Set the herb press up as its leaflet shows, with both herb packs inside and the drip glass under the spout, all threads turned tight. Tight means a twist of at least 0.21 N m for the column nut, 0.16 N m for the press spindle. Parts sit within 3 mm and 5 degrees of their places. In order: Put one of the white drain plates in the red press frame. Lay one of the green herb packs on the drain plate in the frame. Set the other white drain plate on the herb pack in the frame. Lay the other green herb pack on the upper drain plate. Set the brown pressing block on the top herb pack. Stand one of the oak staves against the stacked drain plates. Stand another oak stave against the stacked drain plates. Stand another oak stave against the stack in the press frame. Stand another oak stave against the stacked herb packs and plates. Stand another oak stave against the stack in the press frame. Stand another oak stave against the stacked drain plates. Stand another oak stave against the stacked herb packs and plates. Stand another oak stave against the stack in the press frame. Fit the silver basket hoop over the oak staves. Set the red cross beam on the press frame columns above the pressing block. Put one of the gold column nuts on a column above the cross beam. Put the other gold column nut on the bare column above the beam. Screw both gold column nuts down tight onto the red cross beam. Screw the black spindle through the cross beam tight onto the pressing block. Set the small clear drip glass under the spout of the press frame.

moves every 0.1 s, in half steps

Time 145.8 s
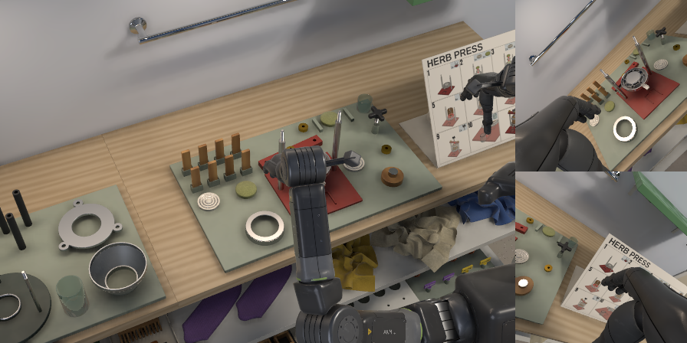C548 R627789559500600500477500597096t515488623i521606624m504606625r487607622l472604602e701781530 L516784493500600500524500403096t515512623i521394624m504394625r487393622l472396602e531789415

R503498497 L503498497
R504492496 L504492496
R504478493501500501500e497486497 L504478493501500501500e493488498
R505460490e497468491 L505460490e490472493
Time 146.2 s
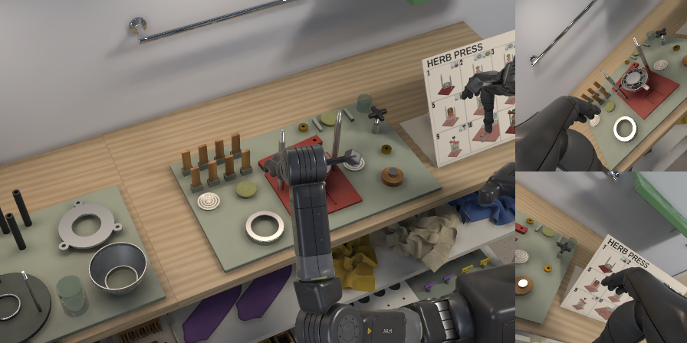C548 R627787558500600500477500597096t515488623i521606624m504606625r487607622l472604602e700780530 L516783493500600500524500403096t515512623i521394624m504394625r487393622l472396602e530789415

R503444489503500500500e499452484 L505446487503500500500e489454488
R505438490503500500500e496446481 L505440490e493442490
R502436496e495444480 L503438497e499436493
R503444500e497448481 L501444501501500501500e500438492
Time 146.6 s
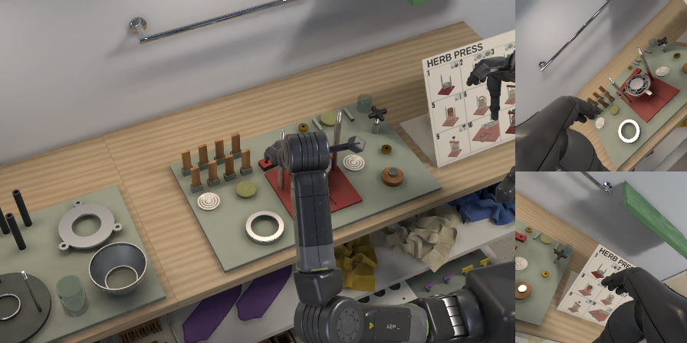C548 R627774556500600502476498597096t515488623i521606624m504606625r487607622l472604602e700769526 L517770491500600501524501403096t515512623i521394624m504394625r487393622l472396602e530778413

R503452503e496452484 L501450501e499444490
R504454502e499452484 L503452500e498446489
R503454500e499450484 L504452499500500500500e499444490
R501454499e499452484 L503454500e499444490
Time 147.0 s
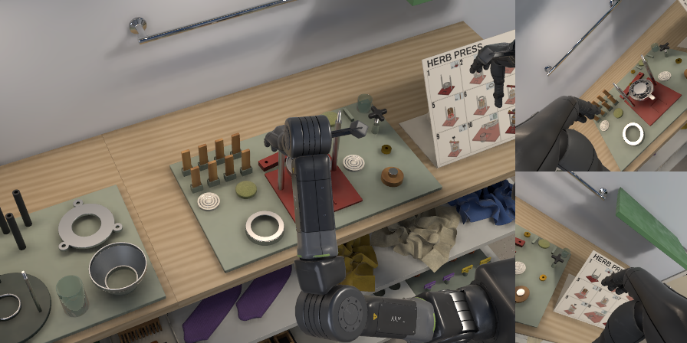C548 R627765557500600502477499597096t515488623i521606624m504606625r487607622l472604602e700759522 L517761491500600501524502403096t515512623i521394624m504394625r487393622l472396602e530766411

R503456500e498454486 L503456500e499446490
R501458501e498454486 L501458501e499446493
R501458501e498454486 L501456501500500500500e499446493
R501458502500500500500e495454486 L501456502e500446494
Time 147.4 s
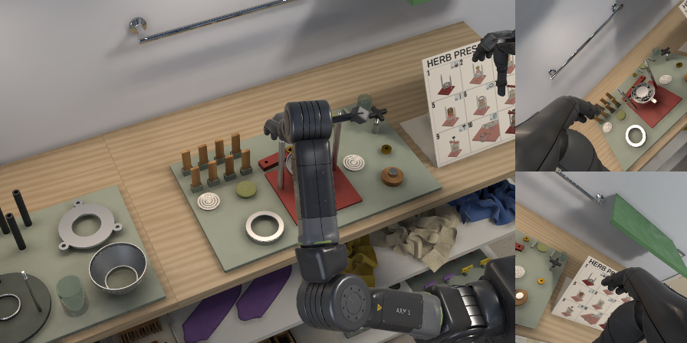C548 R627757557500600501476499597096t515488623i521606624m504606625r487607622l472604602e700750520 L516753492500600501523501403096t515512623i521394624m504394625r487393622l472396602e530755409

R503460503e495456486 L503456503e500446497
R501464504497500500500e495460488 L501460504500500500500e499452498
R501474504e499464493 L501470504e495458497
R501486504e500478497 L501486504497500500500e493474498
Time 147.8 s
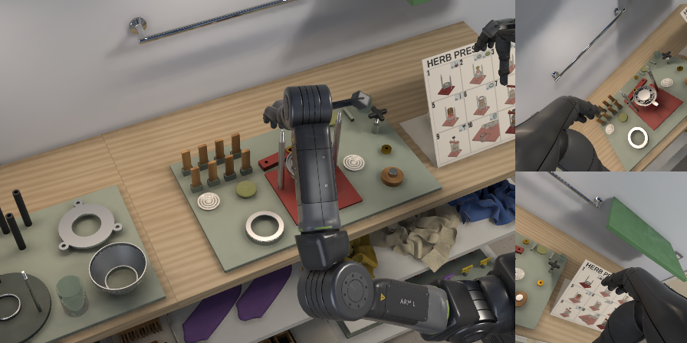C548 R626751558500600500476500597096t515488623i521606624m504606625r487607622l472604602e699742517 L516746493500600501523500403096t515512623i521394624m504394625r487393622l472396602e530746409

R503498503 L503496503
L503500503500500500500
L503496500
hold
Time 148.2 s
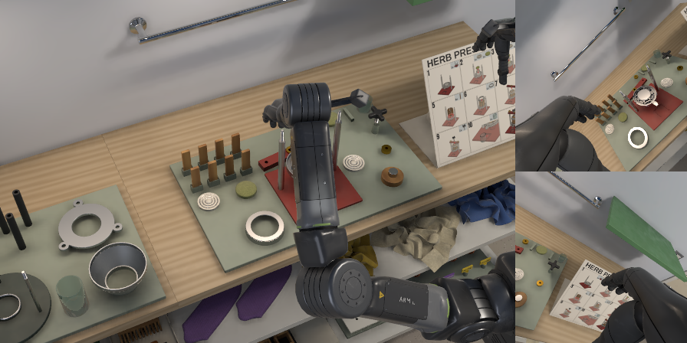C548 R626752559500600500477500597096t515488623i521606624m504606625r487607622l472604602e700742518 L516747494500600500523500403096t515512623i521394624m504394625r487393622l472396602e529745409

hold
hold
B504506503
B511515507
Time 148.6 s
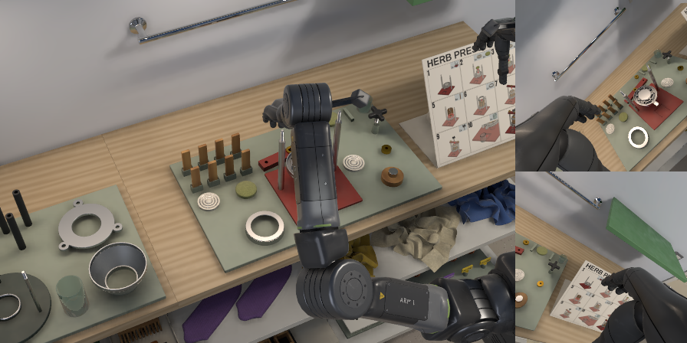C548 R625751559500600500476500597096t515488623i521606624m504606625r487607622l472604602e699741518 L515746493500600500524500403096t515512623i521394624m504394625r487393622l472396602e528745409

B518526512
B524535517
B529544521
B533550523
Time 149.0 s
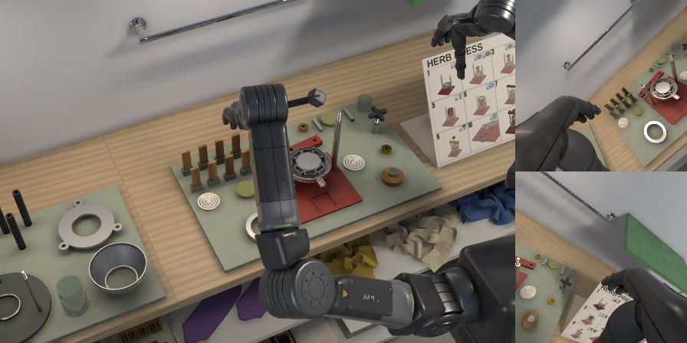C548 R604751563500600500472500596096t515488623i521606624m504606625r487607622l472604602e678741526 L497746493500600500528500404096t515512623i521394624m504394625r487393622l472396602e513745409

B536554524
B537555526
B536555526
B534552525
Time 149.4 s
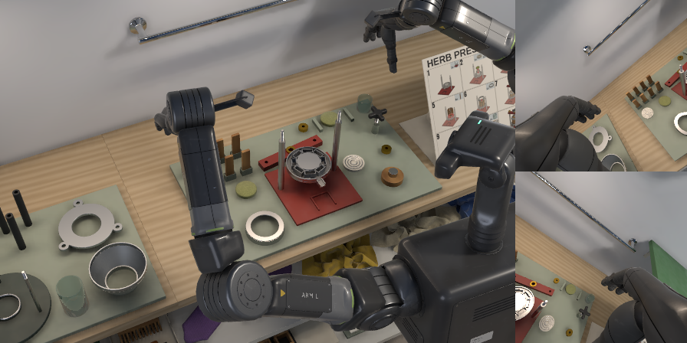C548 R563751569500600500464500593096t515488623i521606624m504606625r487607622l472604602e645741536 L462747490501600500536500407096t515512623i521394624m504394625r487393622l472396602e489745408

B531547522
B528541519
B522533515
B516523511
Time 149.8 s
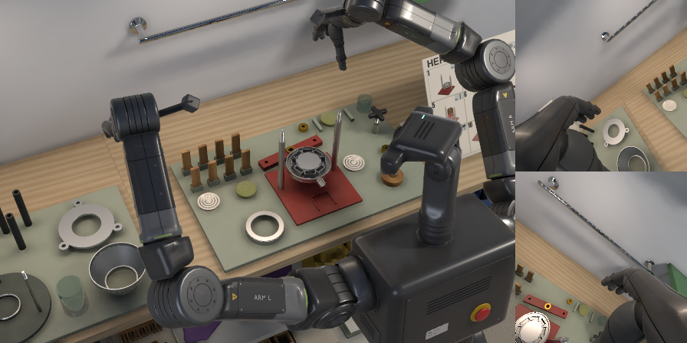C548 R537751571500600500459500591096t515488623i521606624m504606625r487607622l472604602e619741543 L440747486501600500541500409096t515512623i521394624m504394625r487393622l472396602e471744405

B509512506
hold
hold
hold
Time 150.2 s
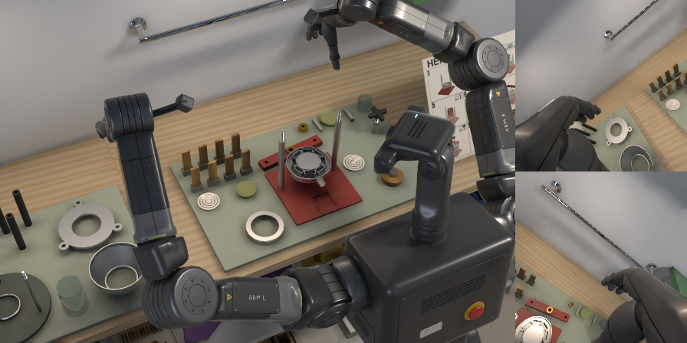C548 R536751571500600500459500591096t515488623i521606624m504606625r487607622l472604602e615741544 L440746486500600500541500409096t515512623i521394624m504394625r487393622l472396602e467744405

hold
hold
hold
hold
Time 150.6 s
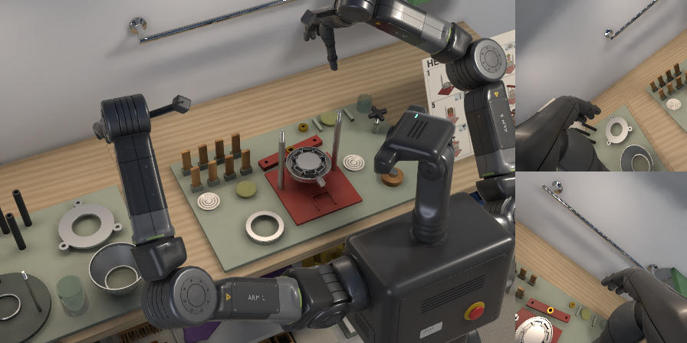C548 R534751571500600500458500591096t515488623i521606624m504606625r487607622l472604602e614741544 L438747486501600500542500409096t515512623i521394624m504394625r487393622l472396602e467745405

hold
hold
hold
hold
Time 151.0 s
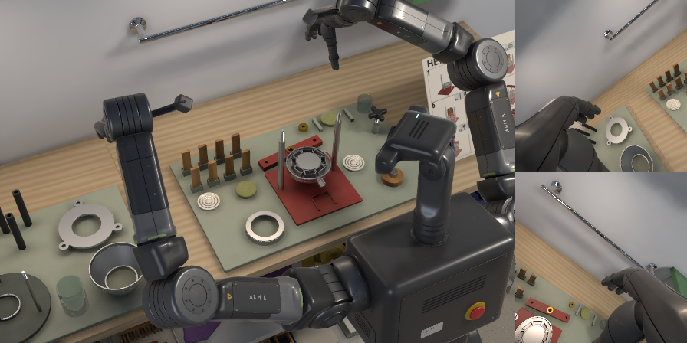C548 R535751571500600500459500591096t515488623i521606624m504606625r487607622l472604602e614741544 L438746486500600500541500409096t515512623i521394624m504394625r487393622l472396602e467744405

E492508
E470532
E438565
E409596
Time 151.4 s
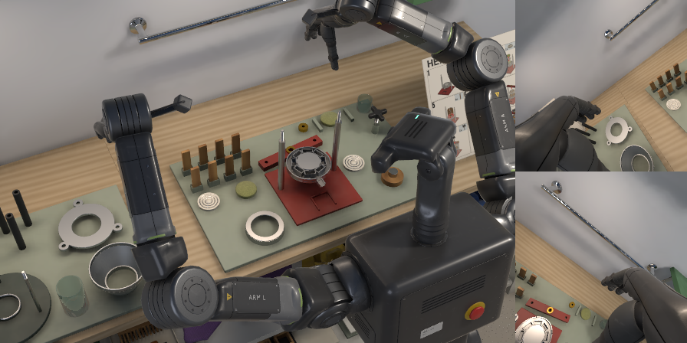C548 R534751571500600500459500591096t515488623i521606624m504606625r487607622l472604602e614741544 L438746486500600500542500409096t515512623i521394624m504394625r487393622l472396602e467745405

E392613
E394612
E414590
E447556
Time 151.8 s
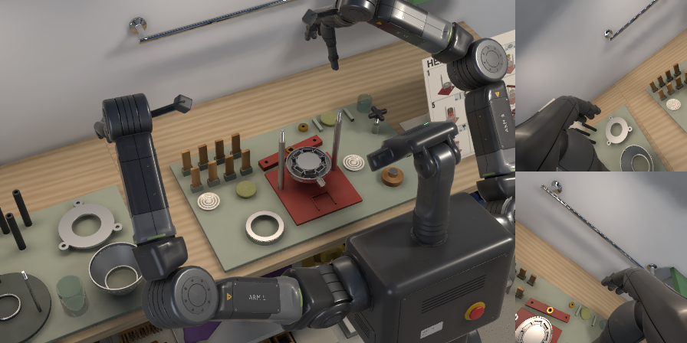C548 R534751571500600500459500591096t515488623i521606624m504606625r487607622l472604602e614741544 L438746486500600500542500409096t515512623i521394624m504394625r487393622l472396602e467745405

hold
hold
hold
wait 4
R503498499499500502500
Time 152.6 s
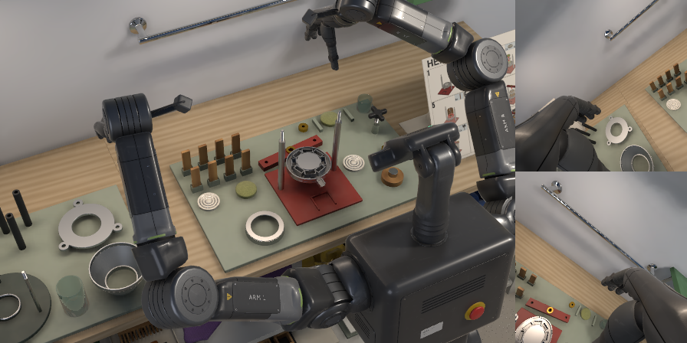C548 R534751571500600500459500591096t515488623i521606624m504606625r487607622l472604602e614741544 L438746486500600500542500409096t515512623i521394624m504394625r487393622l472396602e467745405

R498500495496500505500
R493504490491500509500
R485506484488498512500e503504503
R481508478484498517500e507502503
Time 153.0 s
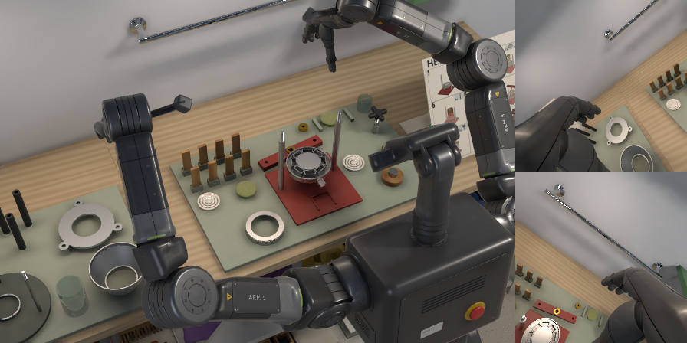C548 R532752569495600495458502591096t515488623i521606624m504606625r487607622l472604602e614742545 L438746486500600500541500409096t515512623i521394624m504394625r487393622l472396602e467744405

R476510471477500521500e509504504
R472510465471502526500e509510509
R467508461464502530500e510514511
R466504454459502532500e512514512
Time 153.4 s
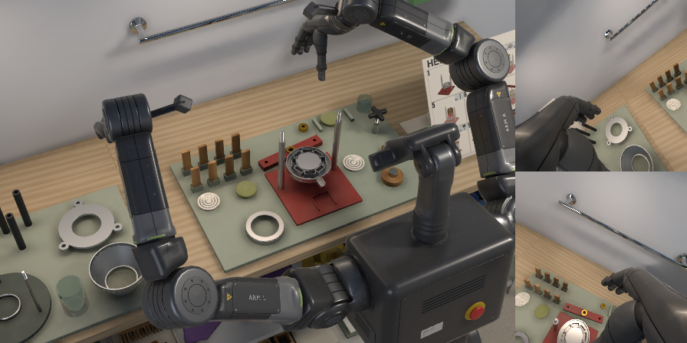C548 R527754563482596480458510590096t515488623i521606624m504606625r487607622l472604602e616744546 L438746486500600500542500409096t515512623i521394624m504394625r487393622l472396602e467745405

R465498447451504535500e514514513
R466492440444508536500e516516514
R468484439437510537500e518518515
R470474436428512538500e519520515
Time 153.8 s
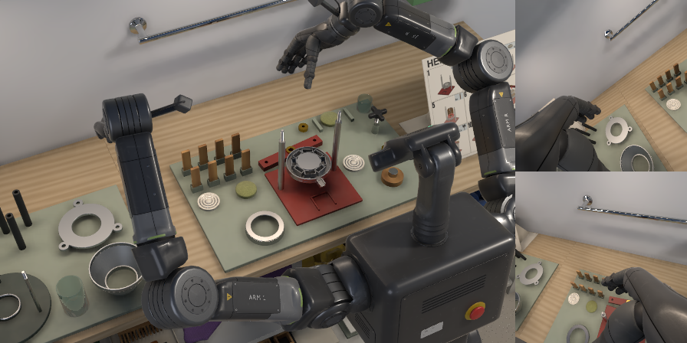C548 R517753550457574448456533583096t515488623i521606624m504606625r487607622l472604602e619747549 L438746486500600500542500409096t515512623i521394624m504394625r487393622l472396602e467745405

R475462438418514535500e519520515
R480450443409516531500e521524516
R486440450402518528500e521524516
R491430461392520525500e523526517
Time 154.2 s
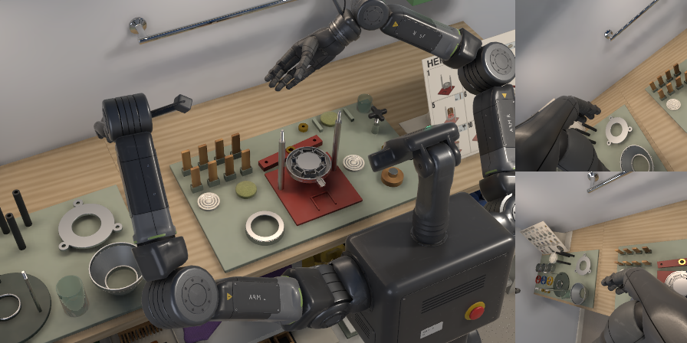C548 R512742538439523424453566558096t515488623i521606624m504606625r487607622l472604602e624751552 L438746486500600500541500409096t515512623i521394624m504394625r487393622l472396602e467744405

R499426478383520519500e526526516
R505422498375518513500e526530516
R511422518369518508500e528530515
R516430538364516504500e528532515
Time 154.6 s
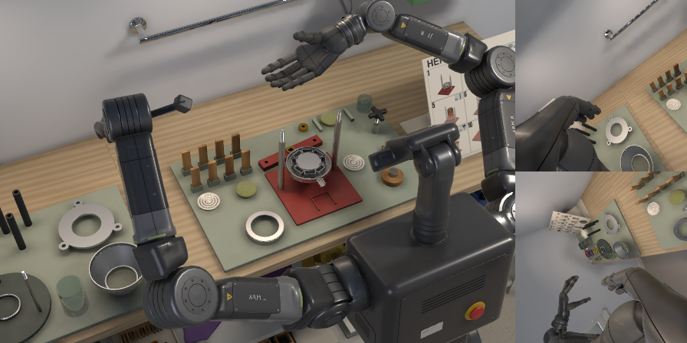C548 R511725537430458442449586499096t515488623i521606624m504606625r487607622l472604602e629756555 L438746486500600500542500409096t515512623i521394624m504394625r487393622l472396602e467745405

R520442557360514498500e529530513
R521458575355510495500e530530511
R522480591350508491500e533532510
R522506600347504489500e531532510
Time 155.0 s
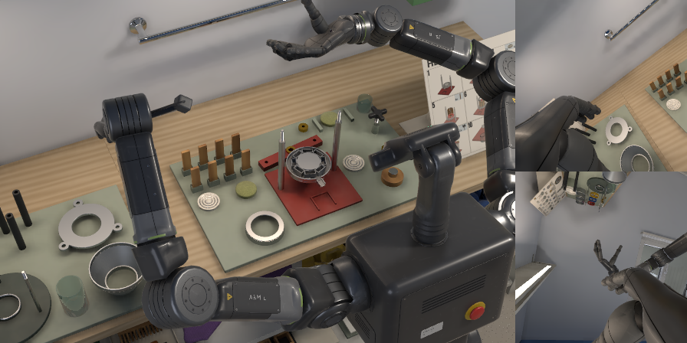C548 R514715553425434506449551431096t515488623i521606624m504606625r487607622l472604602e635761557 L438746486500600500542500409096t515512623i521394624m504394625r487393622l472396602e467745405

R523530603345502489500e531536510
R523556599344502486500
R523580590344502486500
R524598577346502485500
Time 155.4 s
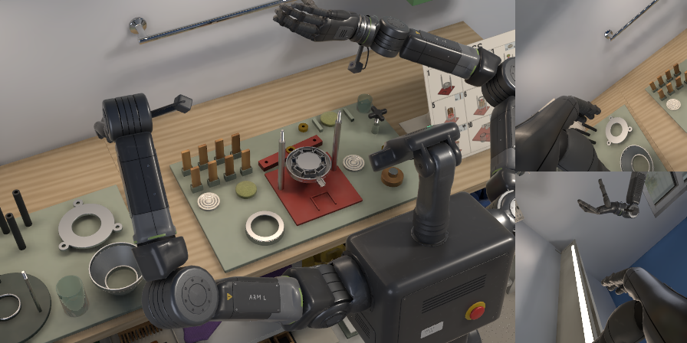C548 R517724572422471555449480416096t515488623i521606624m504606625r487607622l472604602e642768559 L438746486500600500541500409096t515512623i521394624m504394625r487393622l472396602e467744405

R525612562346504485500
R528618544354510484500
R531612528369518480500
R533592515394524476500
